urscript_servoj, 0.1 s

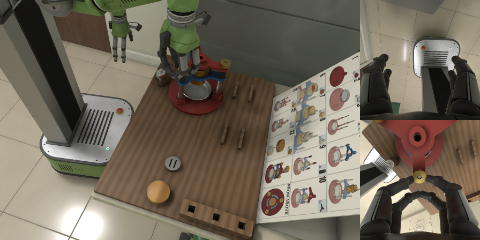R joints 11 -9 64 60 114 154 145, 495 -281 1030, 0 0 -100, 75 -66 0, 19, tips 17 -18 146, 18 18 146, -18 5 141, -18 -5 141. L joints -16 -34 11 88 159 77 -96, 208 160 696, 0 0 -100, 0 -100 0, 126, tips 18 74 147, 18 -74 147, -18 -74 147, -18 74 147. Torso joints 832. Base. Camera 536 -793 1526, -2 58 -81, 99 12 6
servoj([0.1938, -0.1539, 1.1105, 1.0546, 1.9963, 2.6936, 2.5221]) # right
rq_move(216) # right
set_thumb([0.017, -0.018, 0.146]) # right
set_index([0.018, 0.018, 0.146]) # right
set_middle([-0.018, 0.005, 0.141]) # right
set_ring([-0.018, -0.005, 0.141]) # right
servoj([-0.2779, -0.5939, 0.1861, 1.5391, 2.7665, 1.3357, -1.6690]) # left
rq_move(0) # left
set_thumb([0.018, 0.074, 0.147]) # left
set_index([0.018, -0.074, 0.147]) # left
set_middle([-0.018, -0.074, 0.147]) # left
set_ring([-0.018, 0.074, 0.147]) # left
set_torso([0.832])
set_base([0.000, 0.000, 0.0000])

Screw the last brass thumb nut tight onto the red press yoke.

servoj([0.1903, -0.1488, 1.1057, 1.0543, 1.9984, 2.6944, 2.5290]) # right
rq_move(246) # right
set_thumb([0.019, 0.010, 0.132]) # right
set_index([0.014, -0.022, 0.123]) # right
set_middle([-0.018, -0.020, 0.125]) # right
set_ring([-0.018, 0.019, 0.125]) # right
servoj([-0.2736, -0.5926, 0.1860, 1.5377, 2.7672, 1.3359, -1.6736]) # left
set_base([0.000, 0.000, 0.0006])
